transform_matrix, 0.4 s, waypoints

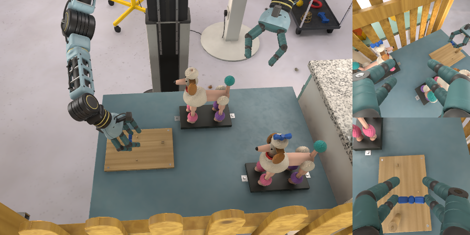R 568 -135 134, 1 55 -83, 100 -3 0, 37, tips 19 -27 131, 19 27 131, -19 31 132, -19 -31 132. L 472 261 409, 63 -36 -69, -50 -87 0, 54, tips 19 35 131, 19 -35 131, -19 -35 131, -19 35 131. Base. Camera 1073 -6 981, -57 2 -82, 4 100 0
right matrix: 0.023 1.000 0.012 0.568 0.835 -0.026 0.550 -0.135 0.550 -0.002 -0.835 0.134; gripper: 0.037; thumb: 0.019 -0.027 0.131; index: 0.019 0.027 0.131; middle: -0.019 0.031 0.132; ring: -0.019 -0.031 0.132
left matrix: 0.597 -0.500 0.628 0.472 -0.348 -0.866 -0.359 0.261 0.723 -0.004 -0.691 0.409; gripper: 0.054; thumb: 0.019 0.035 0.131; index: 0.019 -0.035 0.131; middle: -0.019 -0.035 0.131; ring: -0.019 0.035 0.131
base: 0.000 0.000 0.000

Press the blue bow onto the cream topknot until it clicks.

right matrix: 0.023 1.000 0.012 0.569 0.835 -0.026 0.550 -0.134 0.550 -0.003 -0.835 0.177; gripper: 0.038; middle: -0.019 0.005 0.124; ring: -0.019 -0.005 0.124
left matrix: 0.597 -0.500 0.628 0.473 -0.348 -0.866 -0.359 0.260 0.723 -0.004 -0.690 0.450; middle: -0.019 -0.035 0.132; ring: -0.019 0.035 0.132
